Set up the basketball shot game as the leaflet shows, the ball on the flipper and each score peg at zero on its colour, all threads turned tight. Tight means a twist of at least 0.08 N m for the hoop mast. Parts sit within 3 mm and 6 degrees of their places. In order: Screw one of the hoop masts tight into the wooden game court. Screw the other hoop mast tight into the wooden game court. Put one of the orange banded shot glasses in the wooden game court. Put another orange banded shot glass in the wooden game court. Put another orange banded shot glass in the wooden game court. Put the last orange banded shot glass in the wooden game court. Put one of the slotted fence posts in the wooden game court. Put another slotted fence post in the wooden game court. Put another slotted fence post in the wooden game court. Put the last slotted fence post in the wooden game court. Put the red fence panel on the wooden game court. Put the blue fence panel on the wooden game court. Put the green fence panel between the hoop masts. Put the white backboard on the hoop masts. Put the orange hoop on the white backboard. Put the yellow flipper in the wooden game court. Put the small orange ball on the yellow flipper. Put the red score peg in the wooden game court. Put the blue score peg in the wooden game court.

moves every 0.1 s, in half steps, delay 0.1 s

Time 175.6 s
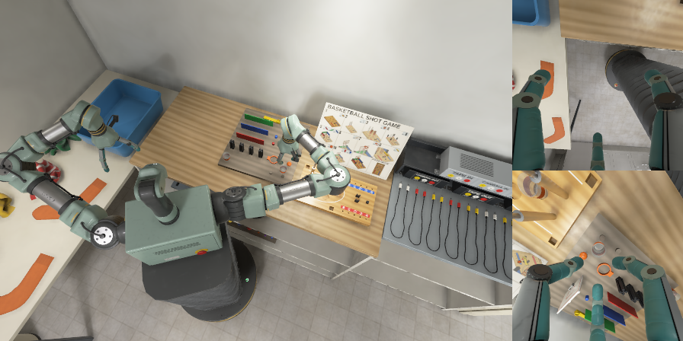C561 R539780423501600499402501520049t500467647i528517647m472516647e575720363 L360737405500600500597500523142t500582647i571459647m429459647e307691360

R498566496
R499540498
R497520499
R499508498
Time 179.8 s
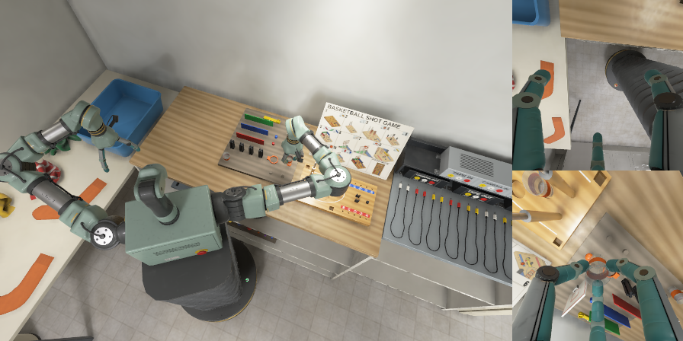C561 R546778425500600500402500520030t500477646i520511647m480512646e575718360 L360737404500600500597500523142t500582647i571459647m429459647e307691360

R628472517t500509497i488493495m510493496
R631478514t500510496i488493494m511493495
R632480504t500511496i486492494m513492494
R630480487t500513495i484491492m515491493
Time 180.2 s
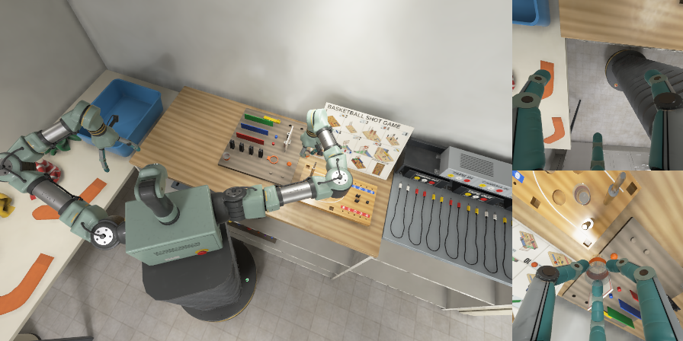C561 R570772429499600500402499520030t500477646i520511646m479512646e575717359 L360737405500600500597500523142t500582647i571459647m429459647e307691360

R622480466i484490492m515491492
R603484433
R580492407t500511496i486491494m513492494
R556520395t500509497i489493495m510493496e503476418
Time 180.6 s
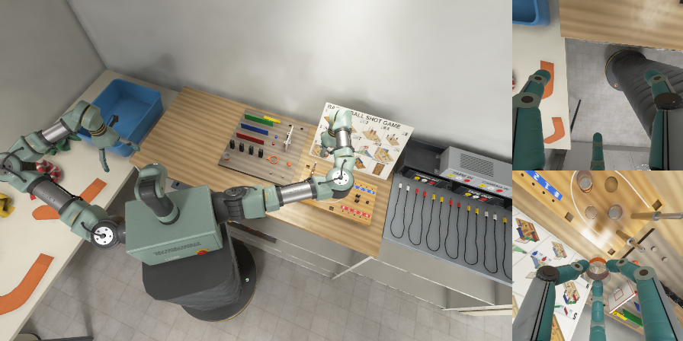C561 R588770425499600500402499520030t500477646i520511646m480512646e575714356 L360737405500600500597500523142t500582647i571459647m429459647e307691360

R537552402e502496420
R521590428t500509496
R510612459t500510496i488493495m511493495
R502618483t500512495i486492493m513492494
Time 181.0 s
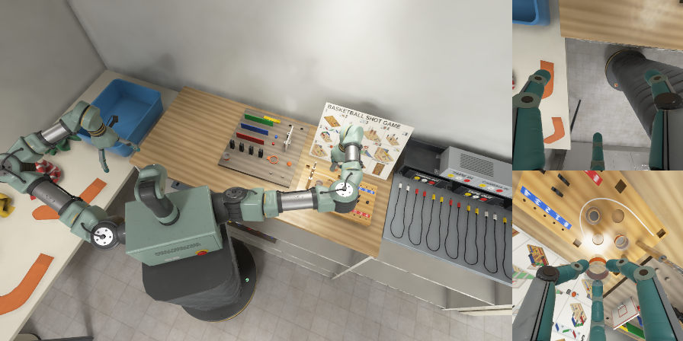C561 R597777409500600500402500520030t500477647i520511647m479512646e576712342 L360737404500600500597500523142t500582647i571459647m429459647e307691360

R499608494t500513494i484491492m514491492
R498580496i484490492m515491492
R498554496
R497528495
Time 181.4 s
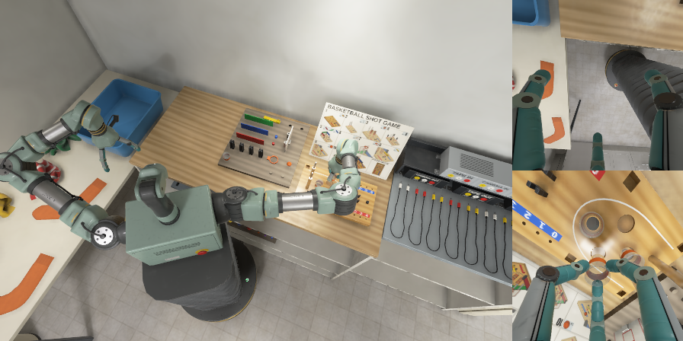C561 R598798407500600500402500520030t500477646i520511646m480512646e577717343 L360737405500600500597500523142t500582647i571459647m429459647e307691360

R498512496t500511495i486492493m512492494
Rt500509497i489493495m510493496
hold
hold
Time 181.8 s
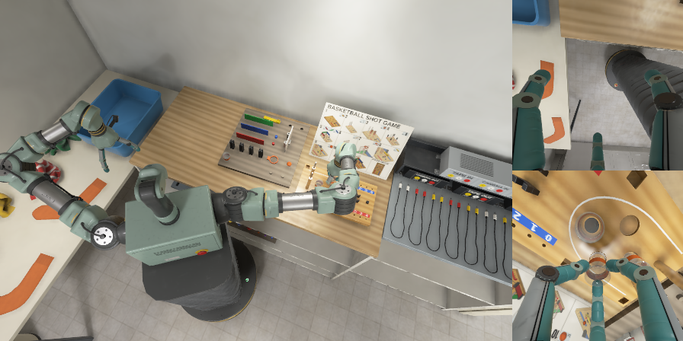C561 R598800407500600500402500520030t500477646i520511646m480512646e577718344 L360737404500600500597500523142t500582647i571459647m429459647e307691360

hold
R498496496
hold
hold
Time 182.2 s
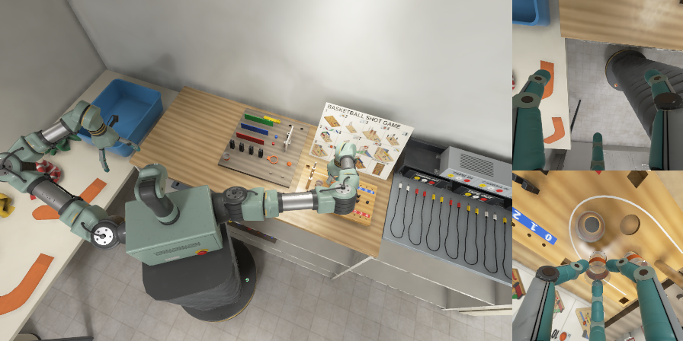C561 R598801407500600500402500520030t500477647i520511646m479511646e577718344 L360737405500600500597500523142t500582647i571459647m429459647e307691360

hold
R498498496
hold
hold
R498496496
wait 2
R496498497
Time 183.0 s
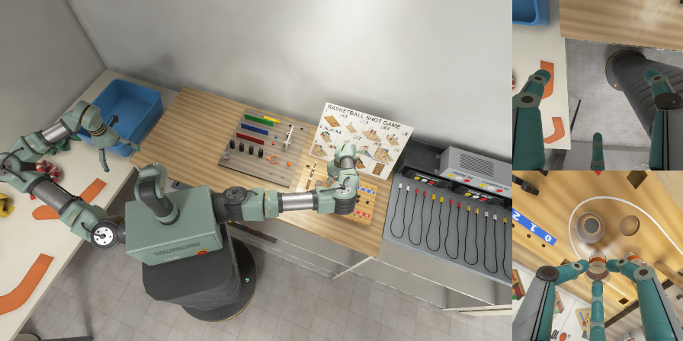C561 R598801407500600500402500520030t500477647i520511646m479511646e577718344 L360737404500600500597500523142t500582647i571459647m429459647e307691360

R496500497
R496504497
R498508496
R498510496
R498512496
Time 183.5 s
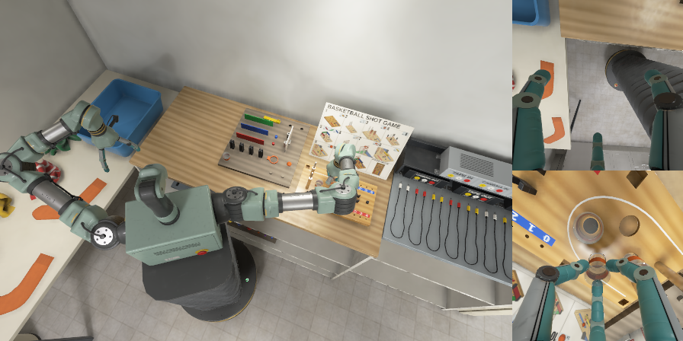C561 R597802407500600500402500520030t500477647i520511646m479511646e577718344 L360737404500600500597500523142t500582647i571459647m429459647e307691360

R499508498
hold
hold
hold
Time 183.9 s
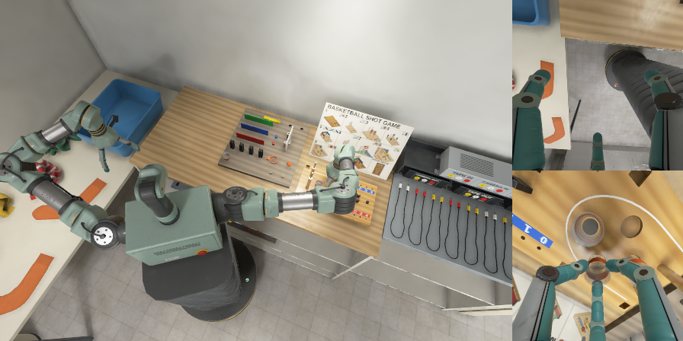C561 R597804407500600500402500520030t500477647i520511646m479511646e577718344 L360737404500600500597500523142t500582647i571459647m429459647e307691360

Rt500505498i494497498m505497498
Rt500501500i499500500m501500500
Rt500498500i501501500m499501500
Rt500497500i502501500m498501500
Rt500496500i503501500m497501500
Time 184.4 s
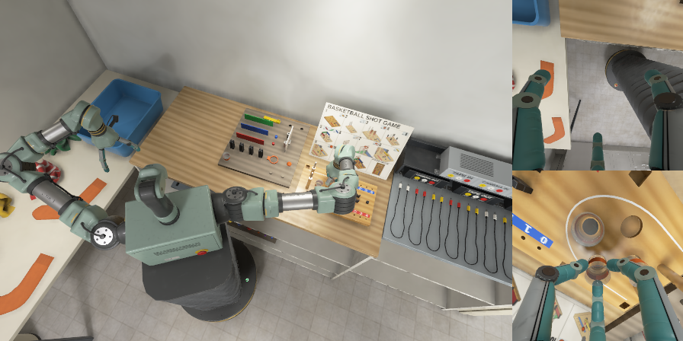C561 R597804407500600500402500520034t500475647i522512647m478513647e577718344 L360737404500600500597500523142t500582647i571459647m429459647e307691360

Rt500492500i507504500m493504500
hold
hold
Rm498501500
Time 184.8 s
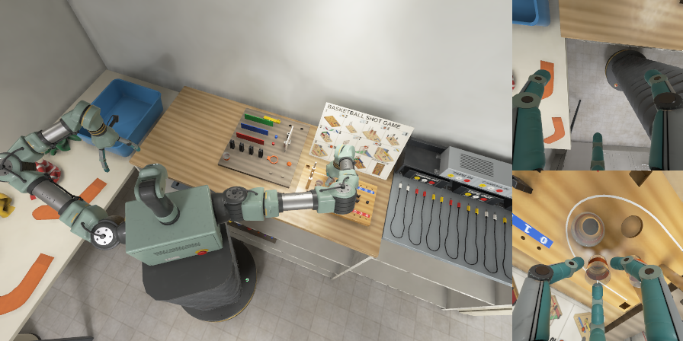C561 R598804407500600500402500520048t500468647i527515647m472516647e577718344 L360737405500600500597500523142t500582647i571459647m429459647e307691360

hold
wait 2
R498486496
R498468496e501498497
R498440496e500490491
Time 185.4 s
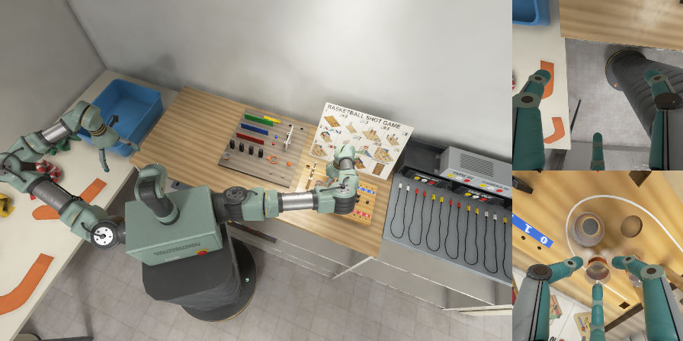C561 R597802407500600500402500520050t500467647i529516647m471516647e577718344 L360737405500600500597500523142t500582647i571459647m429459647e307691360

R497412499499500498500e498486483
R499388498
R499370498
R493364499
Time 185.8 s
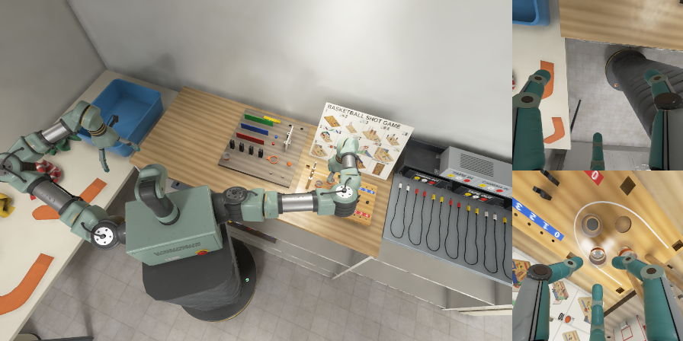C561 R597789407501600500402501520050t500467647i529516647m471516647e577716341 L360737404500600500597500523142t500582647i571459647m429459647e307692360

R480362501
R454380510
R421410521
R391452529e500498518
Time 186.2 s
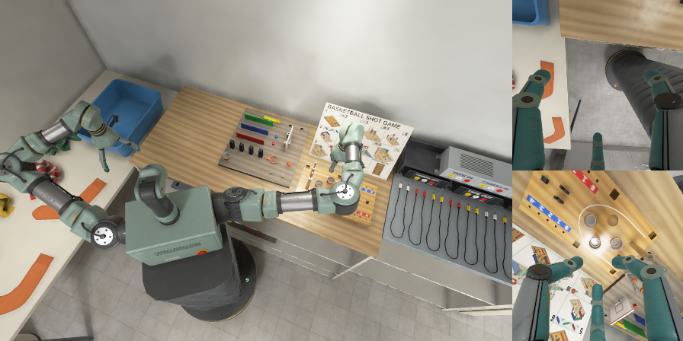C561 R591765408501600500402501520050t500467647i529516647m471516647e575707340 L360737404500600500597500523142t500582647i571459647m429459647e307691360

R373488534
R367512535501500502500
R367524535
R367526535
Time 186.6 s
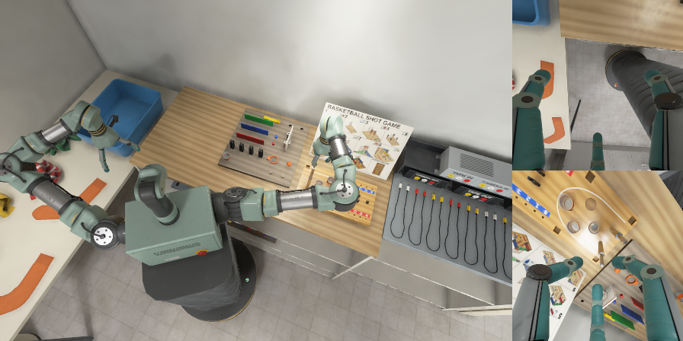C561 R573765413501600499402501520050t500467647i529516647m471516647e575708342 L360737405500600500597500523142t500582647i571459647m429459647e307692360

R367526535
R365526536
R365526536
R365526536
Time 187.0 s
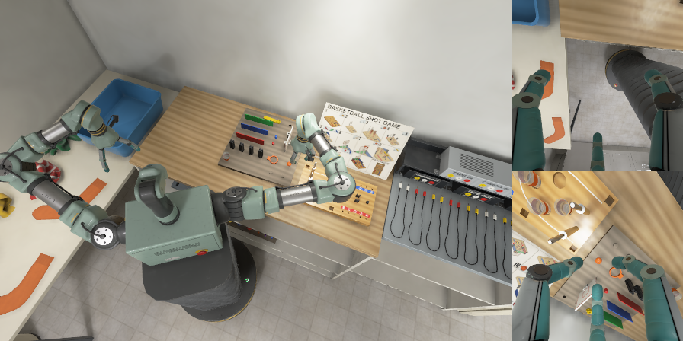C561 R547770420501600500402501520050t500467647i529516647m471516647e576716356 L360737404500600500597500523142t500582647i571459647m429459647e307691360

R367526535
R367526535
R367526535
R366526533e450570622
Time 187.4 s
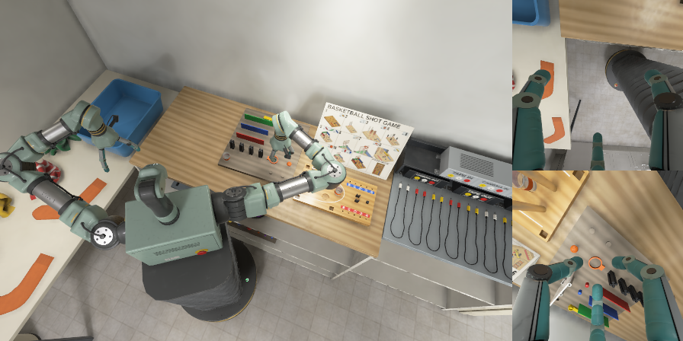C561 R528775426501600500402501520050t500467647i529516647m471516647e573724370 L360737405500600500597500523142t500582647i571459647m429459647e307691360

R367526535e436562625
R367526535
R367526535
R367526535
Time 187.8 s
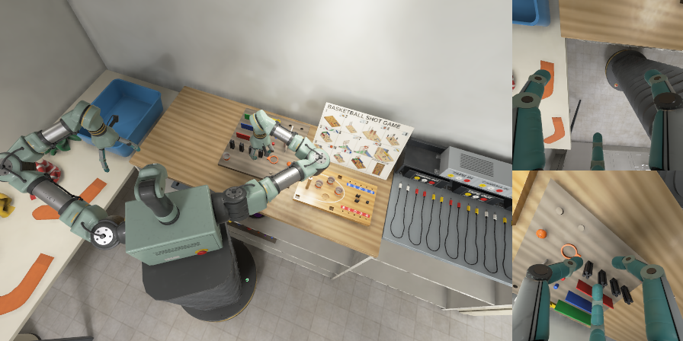C561 R503780432501600499402501520050t500467647i529516647m471516647e559738395 L360737405500600500597500523142t500582647i571459647m429459647e307692360

R367526535
R369526534e399528597
R369526534e397518589
R379528531e400512576
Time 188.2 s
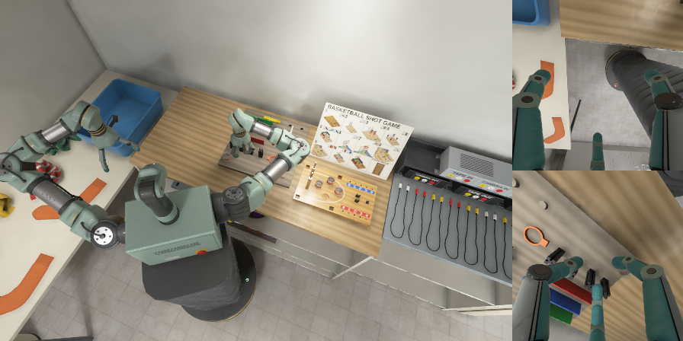C561 R483785438501600499402501520050t500467647i529516647m471516647e547743408 L360737405500600500597500523142t500582647i571459647m429459647e307691360

R392536526e412514561
R420540519e431524540
R455540509e460526518
R483530502
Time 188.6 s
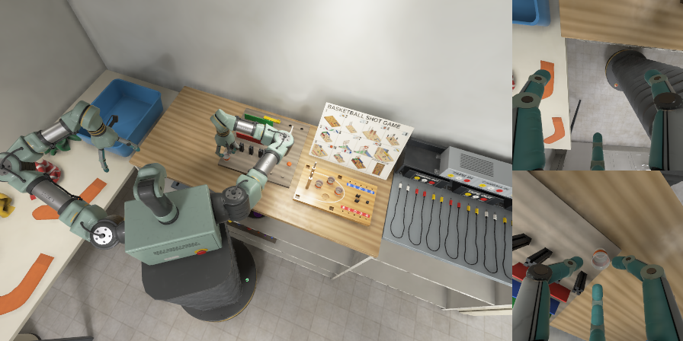C561 R464792442501600499402501520050t500467647i529516647m471516647e530746420 L360737405500600500597500523142t500582647i571459647m429459647e307691360

R499520498
hold
hold
hold
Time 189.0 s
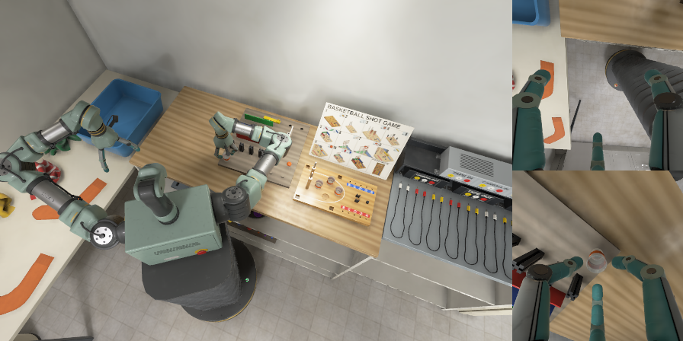C561 R464795442500600500402500520050t500467647i529516647m471516647e529748420 L360737404500600500597500523142t500582647i571459647m429459647e307691360

hold
hold
hold
R504498498
R504498500
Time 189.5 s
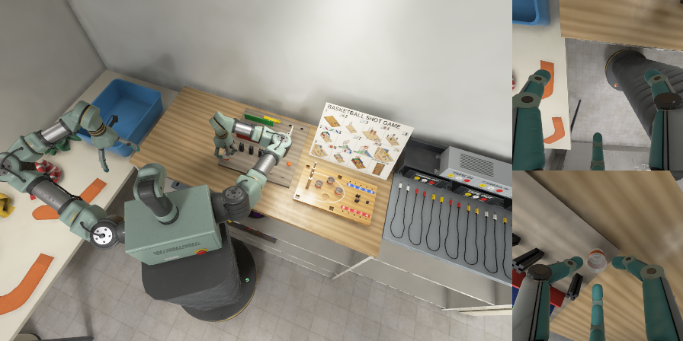C561 R464795442500600500402500520050t500467647i529516647m471516647e529748420 L360737404500600500597500523142t500582647i571459647m429459647e307691360

hold
hold
R499498498
hold
R499500498
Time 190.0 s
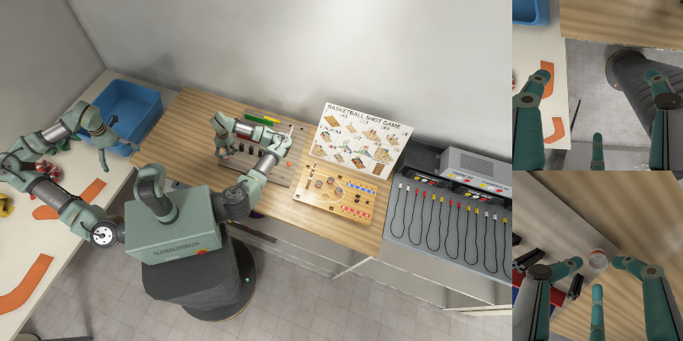C561 R465795443500600500402500520050t500467647i529516647m471516647e530748419 L360737404500600500597500523142t500582647i571459647m429459647e307691360

R499512498
R500528500
R499540498
R502544499503500501500
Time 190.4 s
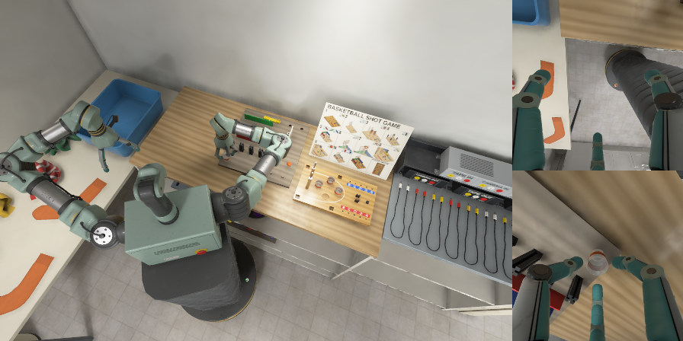C561 R464799443500600500402501520050t500467647i529516647m471516647e529750419 L360737404500600500597500523142t500582647i571459647m429459647e307691360

R501530497
hold
R501502497
hold
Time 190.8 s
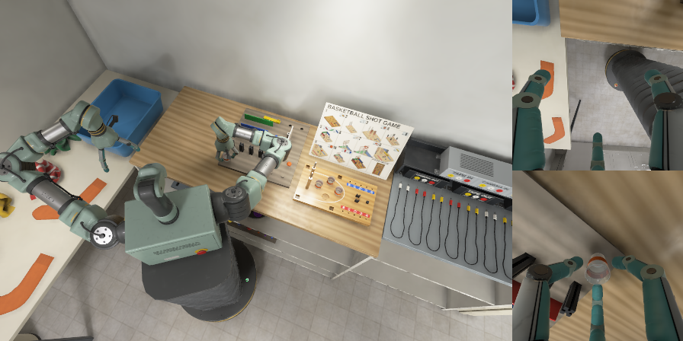C561 R465803443500600500402500520050t500467647i529516647m471516647e530753418 L360737404500600500597500523142t500582647i571459647m429459647e307691360

hold
Rt500505500i496498500m504498500
Rt500506500i495497500
Ri495497500m504498500
Rt500506500i495497500m504498500
Rt500506500i495497500m504498500
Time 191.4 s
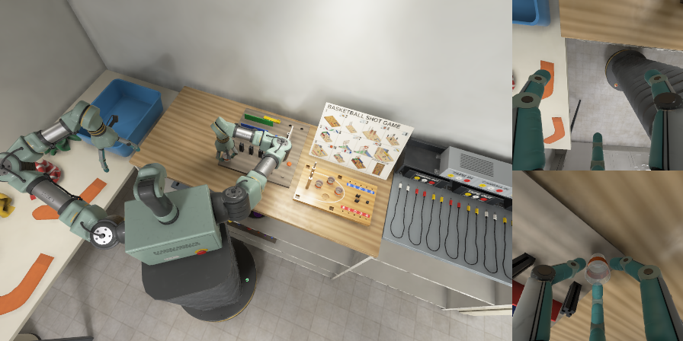C561 R465803443500600501402500520040t500472647i524514647m475514647e530753418 L360737404500600500597500523142t500582647i571459647m429459647e307691360

Ri495497500m504498500
Rt500501500i497499500m504498500
Rt500502499i498499499m501500500
Rt500507497i492496496m506496497
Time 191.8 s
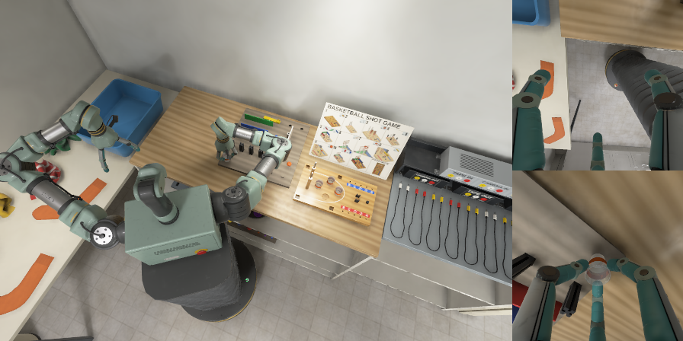C561 R465803443500600501402500520033t500476647i521512648m478513647e530753418 L360737404500600500597500523142t500582647i571459647m429459647e307691360

Rt500512495i486492493m512493494
R499496498i487492494
R499488498t500510496
R499480498
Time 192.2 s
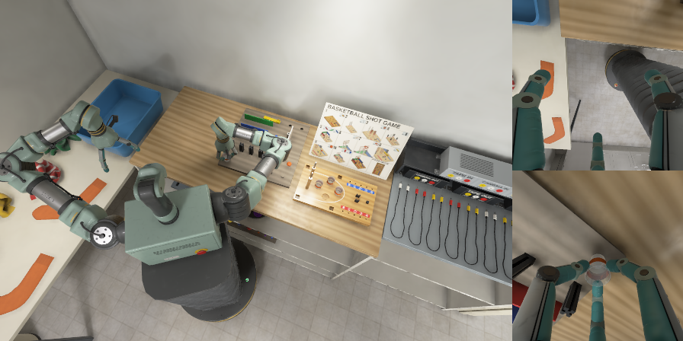C561 R465803443500600501402500520030t500478646i520512646m479512646e530753418 L360737404500600500597500523142t500582647i571459647m429459647e307691360

R501482497
R501488497
hold
hold
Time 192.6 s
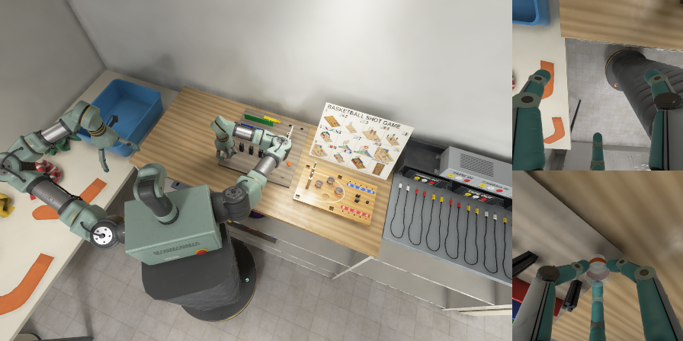C561 R465801443500600501402500520030t500478646i520512646m479512646e530752418 L360737404500600500597500523142t500582647i571459647m429459647e307691360

hold
R503480496
R506460495
R524436485
R547426473500502500500
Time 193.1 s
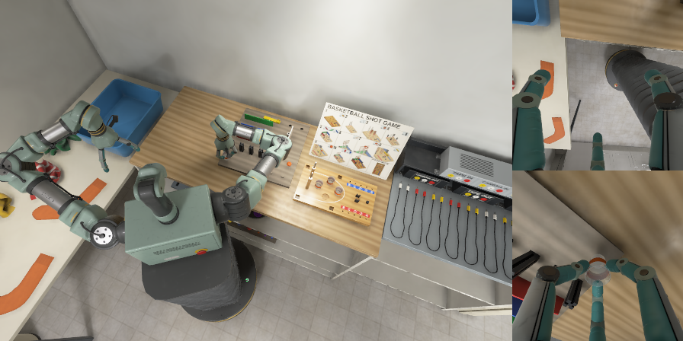C561 R465799443500600501402500520030t500478646i520512646m479512646e530750418 L360737404500600500597500523142t500582647i571459647m429459647e307691360

R576434456500506500500
R601452443498510501500
R616468436498510501500
R621476433497510499500
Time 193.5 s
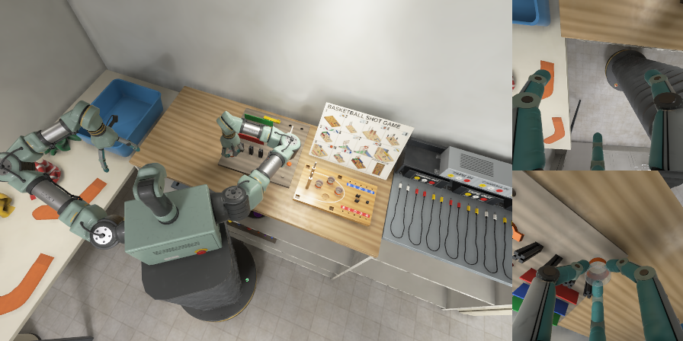C561 R475788437500600501403500523030t500478646i520512646m479512646e540743413 L360737404500600500597500523142t500582647i571459647m429459647e307691360

R621476433499510498500
R619476434499510498500
R618476432500510500500
R617478431500510500500
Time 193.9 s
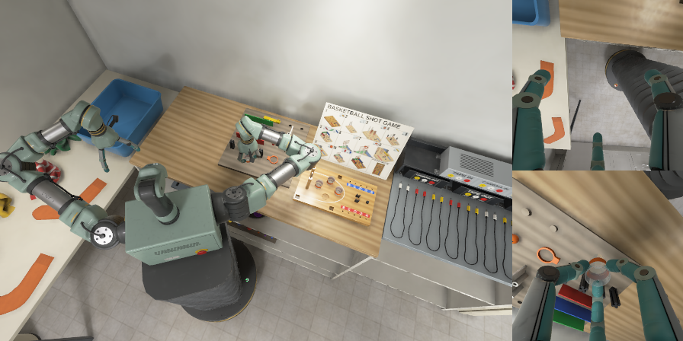C561 R496784427500600500404500529030t500478646i520511646m479512646e558738397 L360737404500600500597500523142t500582647i571459647m429459647e307691360

R615476427500510500500
R614476425499512498500
R611476423499512498500
R609476419499510498500e529410343
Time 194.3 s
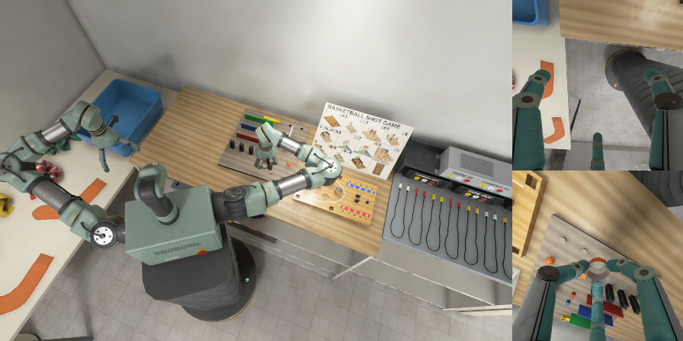C561 R519780414500600500406500535030t500478646i520511646m479512646e574722366 L360737404500600500597500523142t500582647i571459647m429459647e307691360

R604476413500508500500e512418343
R598476407500508500500e499428341
R590476400500508500500e487438340
R586476397500510500500
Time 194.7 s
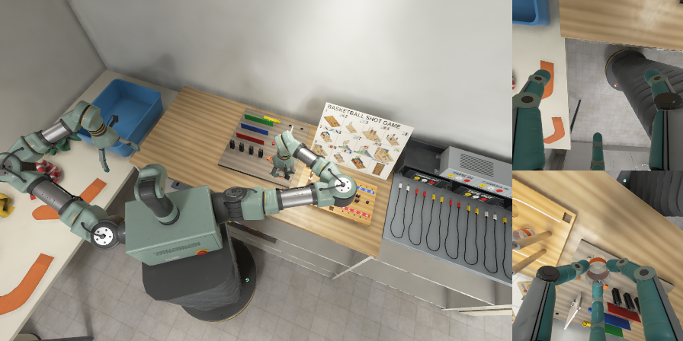C561 R535777402500600500408500539030t500478646i520511646m479512646e576711345 L360737404500600500597500523142t500582647i571459647m429459647e307692360

R594476407500510500500
R606476425497510499500
R619476452497510499500
R629478476497510499500
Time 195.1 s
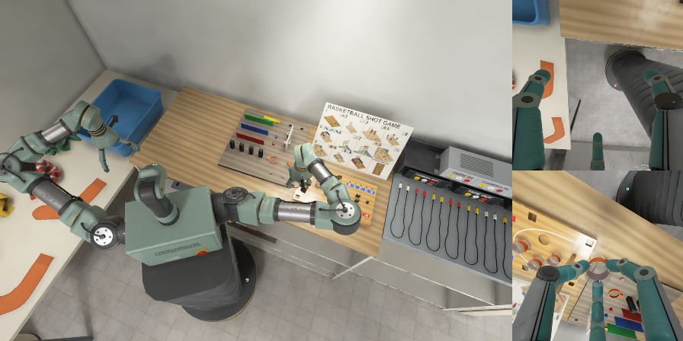C561 R554773385500600500411500545030t500478646i520511646m479512646e570701317 L360737404500600500597500523142t500582647i571459647m429459647e307691360

R633482497500510500500e493488490
R634490507500508500500e504498512
R626514514500508500500i487492494m511493495
R612544512499508498500t500511496i486491493m513492494
